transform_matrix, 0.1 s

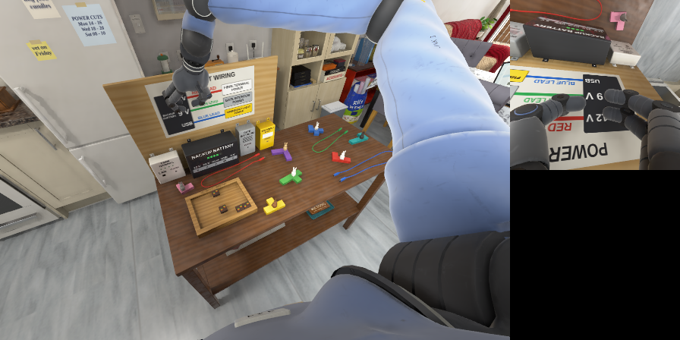R 834 -51 343, 46 24 -85, -24 96 14, 27, tips 0 -26 159, 15 24 160, -15 24 160. Base. Head -22 46. Camera 131 -35 686, 64 -26 -72, -38 -93 0
matrix: -0.854 -0.242 0.461 0.834 -0.144 0.960 0.239 -0.051 -0.501 0.137 -0.855 0.343; gripper: 0.027; thumb: 0.000 -0.026 0.159; index: 0.015 0.024 0.160; middle: -0.015 0.024 0.160
base: 0.000 0.000 0.000
head: -0.386 0.802

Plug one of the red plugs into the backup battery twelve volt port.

matrix: -0.904 0.060 0.424 0.837 0.154 0.969 0.193 -0.113 -0.399 0.240 -0.885 0.309; thumb: 0.000 -0.025 0.159; index: 0.015 0.025 0.160
head: -0.385 0.802
